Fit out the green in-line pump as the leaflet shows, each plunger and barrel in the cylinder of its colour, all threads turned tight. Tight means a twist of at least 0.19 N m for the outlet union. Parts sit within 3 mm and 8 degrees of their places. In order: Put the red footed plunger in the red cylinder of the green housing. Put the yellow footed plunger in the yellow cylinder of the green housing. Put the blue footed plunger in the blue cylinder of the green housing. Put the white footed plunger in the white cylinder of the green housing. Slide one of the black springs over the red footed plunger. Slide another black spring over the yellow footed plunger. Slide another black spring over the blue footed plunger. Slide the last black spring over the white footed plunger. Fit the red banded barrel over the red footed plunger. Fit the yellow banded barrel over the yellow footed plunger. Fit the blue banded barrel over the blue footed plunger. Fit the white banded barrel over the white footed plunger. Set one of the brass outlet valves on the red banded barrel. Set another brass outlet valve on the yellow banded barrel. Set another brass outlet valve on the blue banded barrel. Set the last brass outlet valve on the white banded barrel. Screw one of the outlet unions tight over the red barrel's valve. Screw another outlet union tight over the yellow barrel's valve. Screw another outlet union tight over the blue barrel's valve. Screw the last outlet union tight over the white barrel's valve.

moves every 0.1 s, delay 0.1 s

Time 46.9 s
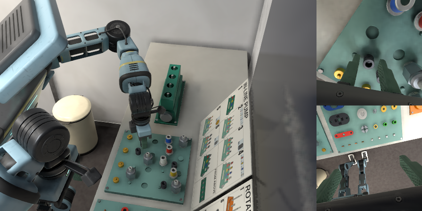C544 R448654338500600499483499401110e396633291 L480744450500600500526500403035e457664520

hold
hold
hold
hold
L500492500
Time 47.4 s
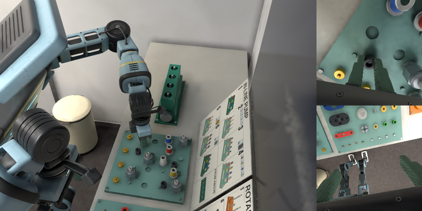C544 R448654338500600499483499401110e396633291 L480744450500600500526500403019e457664520

L500482501
L502471507500501500500
L505465515500502500500e491481515
L509464527500504500500e486482522
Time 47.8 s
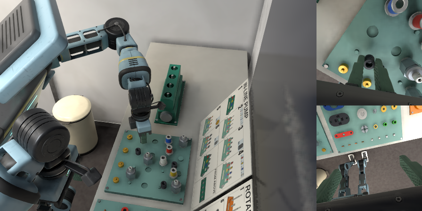C544 R448654338500600499483499401110e396633291 L480737451500600500526500403019e456661522

L513467536500506501500e482487527
L515468541500507501500e481489526
L516469542500507500500e480490525
L517472544500507500500
